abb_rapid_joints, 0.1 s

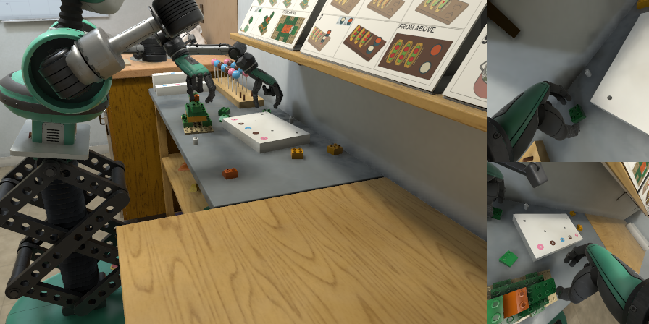R joints 129 8 -104 107 -89 103 -36, 430 17 938, 2 0 -100, 63 -77 1, 52, tips 15 13 124, 24 80 125, 6 80 125, -10 41 65, -21 40 58. L joints 93 31 -81 71 69 -57 22, 696 108 864, 0 -1 -100, -93 36 0, 52, tips 15 -13 125, 24 -81 126, 6 -80 126, -10 -40 66, -21 -39 59. Torso joints 177. Base. Camera 162 -1233 1267, 29 87 -40, 95 -32 -1
T_ROB_R: MoveAbsJ [129.4,7.6,-104.3,106.9,-88.9,103.4,-36.1], vmax, fine, tool0;
T_ROB_R: g_MoveTo 52.2;
T_ROB_R: Set_thumb [14.9,13.0,124.0];
T_ROB_R: Set_index [24.2,80.1,125.1];
T_ROB_R: Set_middle [5.7,80.3,124.7];
T_ROB_R: Set_ring [-9.8,40.7,64.9];
T_ROB_R: Set_little [-21.5,39.9,58.3];
T_ROB_L: MoveAbsJ [93.4,31.3,-80.9,71.4,69.3,-56.7,21.7], vmax, fine, tool0;
T_ROB_L: g_MoveTo 52.0;
T_ROB_L: Set_thumb [15.3,-13.4,124.6];
T_ROB_L: Set_index [23.5,-80.7,125.9];
T_ROB_L: Set_middle [5.9,-80.0,125.8];
T_ROB_L: Set_ring [-9.6,-40.4,66.2];
T_ROB_L: Set_little [-21.0,-38.7,59.4];
Set_torso [176.5];
Set_base [0.0,0.0,0.0];

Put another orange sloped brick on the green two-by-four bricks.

T_ROB_R: MoveAbsJ [131.2,10.6,-109.1,107.3,-81.8,104.8,-25.3], vmax, fine, tool0;
T_ROB_R: g_MoveTo 52.4;
T_ROB_R: Set_thumb [15.3,12.7,123.8];
T_ROB_R: Set_index [24.2,80.3,125.2];
T_ROB_R: Set_middle [5.7,81.0,124.6];
T_ROB_R: Set_ring [-9.8,40.7,65.0];
T_ROB_R: Set_little [-20.9,40.0,58.7];
T_ROB_L: MoveAbsJ [93.5,31.3,-80.8,71.5,69.3,-56.7,21.7], vmax, fine, tool0;
T_ROB_L: g_MoveTo 52.2;
T_ROB_L: Set_thumb [15.3,-13.7,124.6];
T_ROB_L: Set_index [23.5,-80.8,125.9];
T_ROB_L: Set_middle [5.8,-80.6,125.7];
T_ROB_L: Set_ring [-9.7,-40.4,65.5];
T_ROB_L: Set_little [-20.8,-38.6,59.3];
Set_base [-0.1,-0.1,0.0];
